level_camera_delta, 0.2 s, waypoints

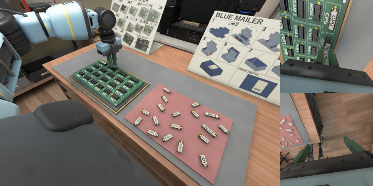R 440 127 -42, 0 100 0, 77 0 -63, 110. L -140 348 538, 0 100 -1, 65 1 76, 15. Base. Head 39 46. Camera 411, 0 73 69, 100 0 0

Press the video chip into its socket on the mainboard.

R500500500 L491504507501497500494 B500500500 E500500
